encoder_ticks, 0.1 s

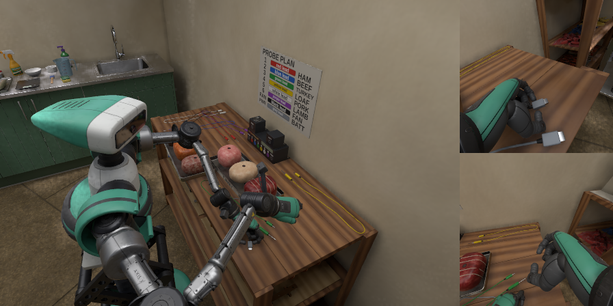R joints 107 75 -91 117 75 -54 82, 537 -213 240, 18 56 -81, 94 -35 -3, 11, tips 18 28 106, 18 66 107, 6 44 74, -10 40 66, -21 39 60. L joints 88 16 -109 99 34 -42 102, 454 -150 -3, -8 -40 -91, -95 30 -5, 13, tips 17 -27 106, 18 -66 108, 6 -43 74, -10 -40 66, -22 -39 60. Torso joints 267. Base. Camera 183 -763 905, 25 78 -57, 95 -30 0
3260,2903,1018,3383,2898,1436,2981,11,18,28,106,18,66,107,6,44,74,-10,40,66,-21,39,60,3047,2234,812,3173,2439,1565,3203,13,17,-27,106,18,-66,108,6,-43,74,-10,-40,66,-22,-39,60,267,0,0,2048

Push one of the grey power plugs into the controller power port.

3260,2902,1017,3380,2899,1437,2979,11,18,28,106,18,66,107,6,44,74,-10,41,66,-21,39,60,3043,2233,810,3166,2436,1569,3202,10,17,-30,106,18,-66,107,6,-43,74,-10,-41,66,-22,-39,60,266,0,0,2048
